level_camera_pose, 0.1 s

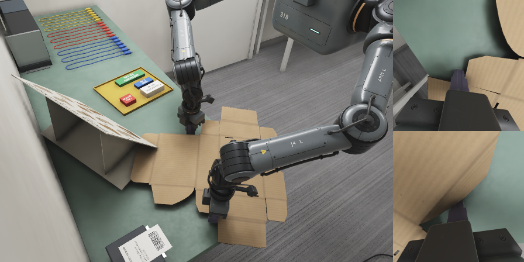R 2 790 787, 0 100 1, -74 -1 67, 0. L 75 788 428, -10 99 -7, 9 8 99, 0. Base. Camera 1622, 2 70 71, 100 -3 0
R500697447500600501426499567000 L519697357490599493509508599000 B500500500

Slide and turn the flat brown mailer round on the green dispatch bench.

R500698446499600500426499568005 L519697358490599493509508599000
